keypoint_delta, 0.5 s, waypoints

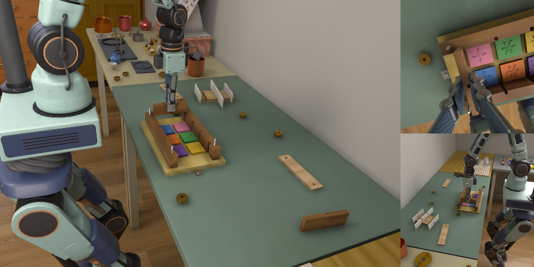R -68 473 963, 0 100 0, 37 0 -93, 11. Base. Camera 564, 3 51 86, 100 -6 0

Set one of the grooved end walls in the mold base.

R500507499504499490496499511
